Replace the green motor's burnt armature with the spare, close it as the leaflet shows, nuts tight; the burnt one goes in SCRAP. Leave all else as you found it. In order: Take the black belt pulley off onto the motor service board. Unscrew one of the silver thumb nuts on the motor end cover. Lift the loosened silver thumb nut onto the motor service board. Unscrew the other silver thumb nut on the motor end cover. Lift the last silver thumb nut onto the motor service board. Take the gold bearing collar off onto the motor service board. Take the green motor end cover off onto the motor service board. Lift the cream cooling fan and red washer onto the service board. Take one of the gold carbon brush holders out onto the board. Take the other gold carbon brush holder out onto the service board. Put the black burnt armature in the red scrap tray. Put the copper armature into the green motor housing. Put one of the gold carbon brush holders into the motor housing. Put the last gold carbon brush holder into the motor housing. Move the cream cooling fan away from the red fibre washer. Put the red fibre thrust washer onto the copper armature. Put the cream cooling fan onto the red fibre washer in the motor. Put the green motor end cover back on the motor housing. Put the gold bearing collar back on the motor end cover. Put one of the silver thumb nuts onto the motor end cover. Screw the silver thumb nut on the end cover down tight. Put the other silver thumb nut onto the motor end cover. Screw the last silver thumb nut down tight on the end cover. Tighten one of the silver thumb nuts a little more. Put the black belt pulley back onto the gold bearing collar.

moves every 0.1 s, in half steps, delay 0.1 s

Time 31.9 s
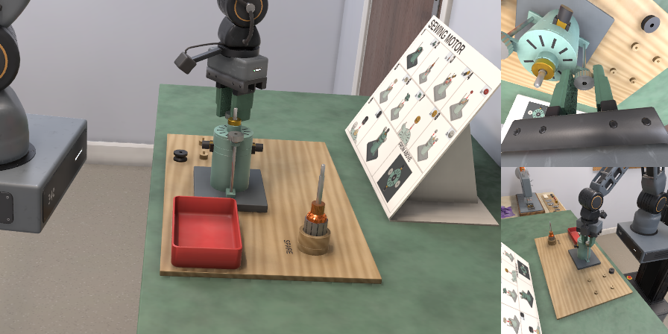C523 R506619589500600501431499573024e442518567

R499500498500400500500
R500500500500380500500
R500500500499380498500
R500500500499380498500
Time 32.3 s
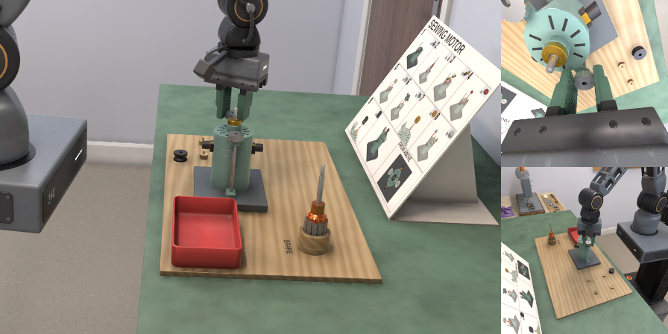C523 R506619589499600501403499523024e442518567

R500500500500378500500
R500500500500378500500
R500500500500378500500
R500500500500378500500
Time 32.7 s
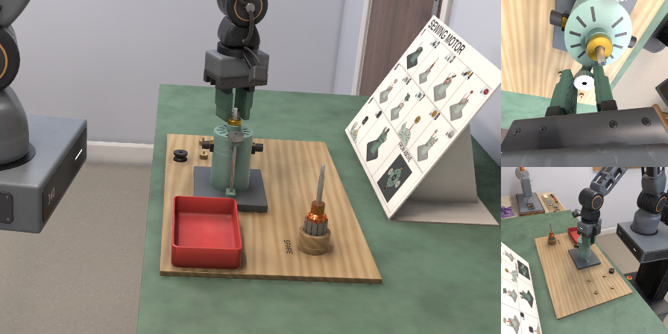C523 R506619589500600500421500439024e441518567

R500500500500378500500
R500500500500378500500
R500500500500378500500
R501500502500380500500
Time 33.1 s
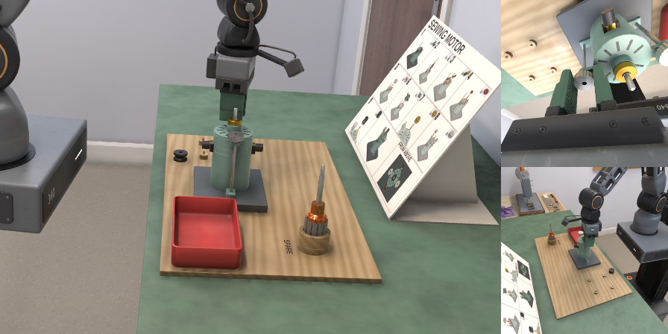C523 R506619589500600500499500400024e441518567

R501500502500380500500
R501500502500380500500
R501500502500378500500
R501500502500378500500
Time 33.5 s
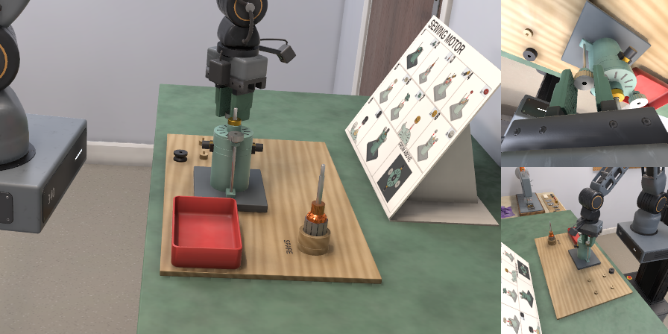C523 R506619589500600500583500445024e441518567

R501500502500378500500
R501500502500378500500
R501500502500378500500
R500500503500380500500
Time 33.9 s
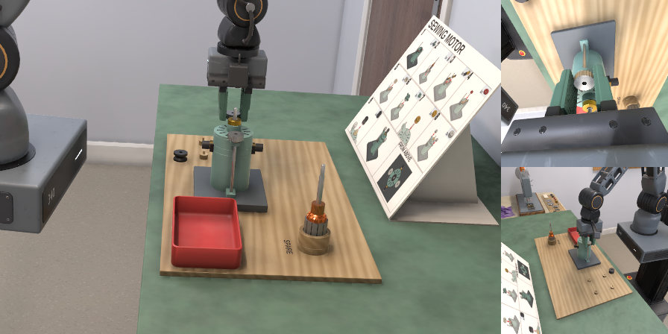C523 R506619589500600500598500521024e441518567

R498500501500380500500
R498500501500378500500
R498500501500388500510
R498500501500428500508
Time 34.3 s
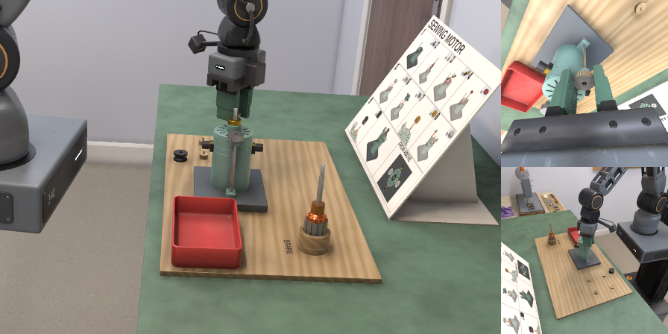C523 R506619589500600501546500589024e441518567

R498500501500480500500
R498500501500542500500
R500500500500590500500
R500500500500612500500
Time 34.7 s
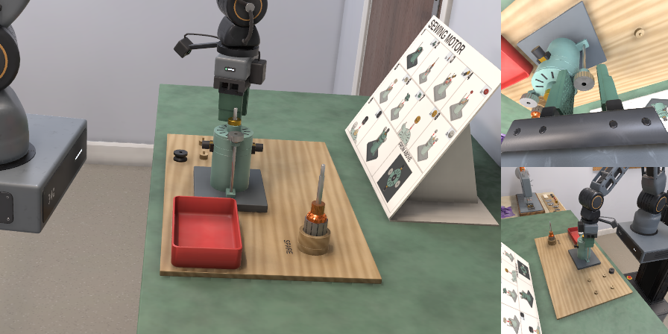C523 R506619589500600501537499593032e441518567

R500500500500616500500
R500500500500616500500
R500500500500614500500
R500500500501616502500
